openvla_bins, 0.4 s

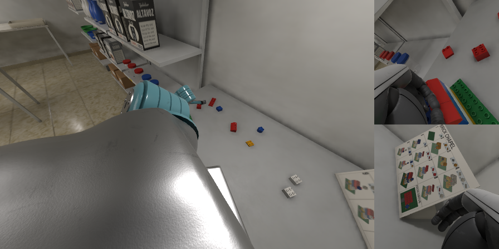R 449 447 70, 0 66 75, 88 -36 32, 51, tips 15 14 124, 21 80 125, 4 79 125. L -18 -71 736, 0 65 76, 25 73 -63, 0, tips 17 -40 104, 19 -55 106, 6 -43 74. Base. Head 78 49. Camera 585, 0 -66 -75

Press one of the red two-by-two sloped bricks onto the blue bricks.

128 128 128 128 128 128 136 128 128 128 128 128 128 128 128 128 130 132 132 128 128 128 0 128 128 130 128 128 129 128 128 128 128 128 128 128 128
